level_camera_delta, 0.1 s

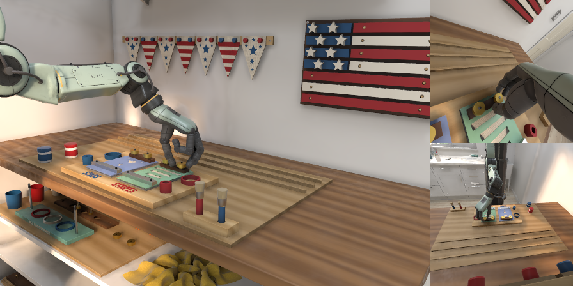R -88 314 1037, 2 100 -1, 100 -2 -5, 29, tips 20 32 148, 31 80 150, 8 80 150, -13 48 79. Base. Camera 380, 0 24 97, 100 -2 0

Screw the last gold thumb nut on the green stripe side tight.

R500500500501471500499t500500500i500500500m500499500r500500500 B500500500
